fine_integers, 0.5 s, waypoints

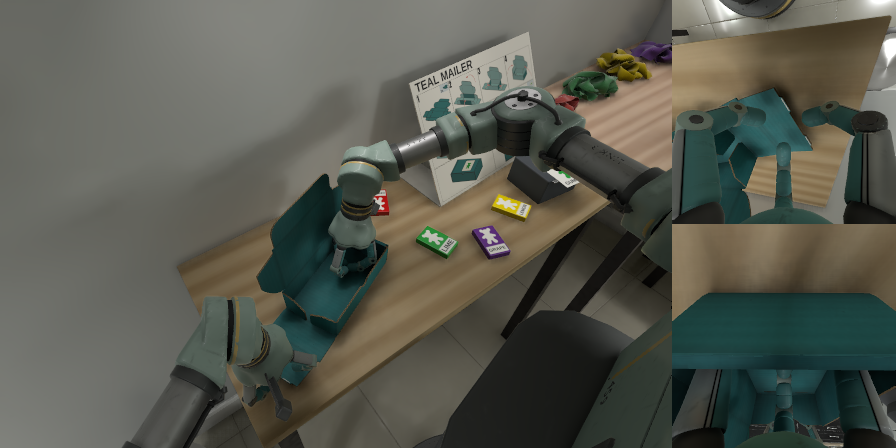R 541 -86 3, -5 25 -97, -95 28 12, 2, tips 0 -9 131, 6 5 131, -9 5 133. L 472 151 22, 6 -22 -97, -22 95 -23, 44, tips 0 30 133, 26 -15 133, -26 -15 133. Base. Camera 200 252 675, 49 -46 -74, -71 -70 -4
54075,-8620,257,-17832,24269,3499,235,0,-943,13080,610,474,13109,-893,526,13272,47208,15149,2184,-3508,30710,-3511,4425,0,2988,13278,2632,-1487,13288,-2601,-1547,13261,0,0,0

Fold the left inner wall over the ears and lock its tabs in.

53909,-8736,-819,-17872,24311,3588,1075,0,-1243,13482,1743,-96,13592,-862,527,13230,47360,14499,789,-3507,30714,-3511,4446,0,3006,13285,2564,-1454,13282,-2610,-1562,13257,-3,17,-1
